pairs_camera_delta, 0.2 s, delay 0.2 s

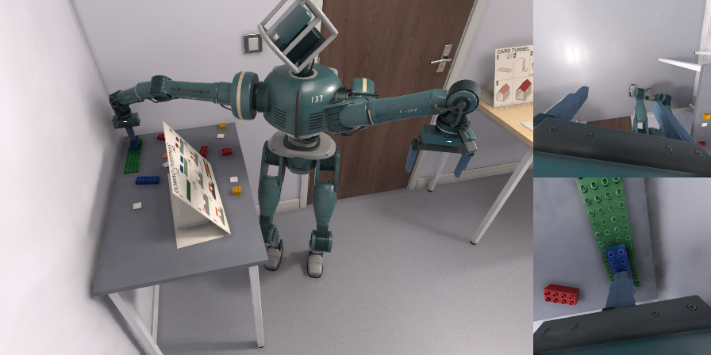R -646 -192 1576, 2 74 67, -98 15 -13, 0. L 437 -22 857, 3 74 67, -98 -11 16, 110. Base. Camera 947, -3 -74 -67

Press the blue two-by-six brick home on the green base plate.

R: position x=+1 y=+17 z=+15 rotation rx=+0.0 ry=+0.1 rz=+0.0 grip=+1 | L: position x=+4 y=+3 z=+2 rotation rx=+0.0 ry=-0.2 rz=+0.2 | base forward=+0 left=+0 turn_left=+0.0
